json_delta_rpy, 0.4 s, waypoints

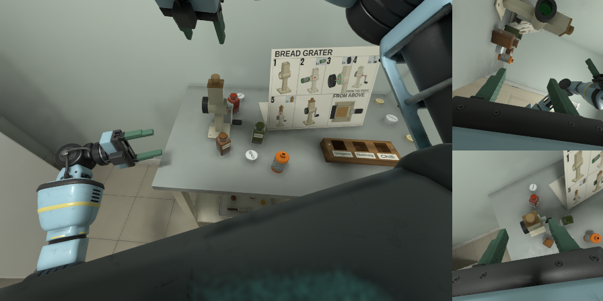R 578 -101 380, 50 -31 -80, -54 -84 -1, 70. L 511 96 133, -1 -100 -1, 14 -1 99, 72. Base. Camera 132 -21 533, 58 -17 -80, -28 -96 0

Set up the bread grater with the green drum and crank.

{"done": true}
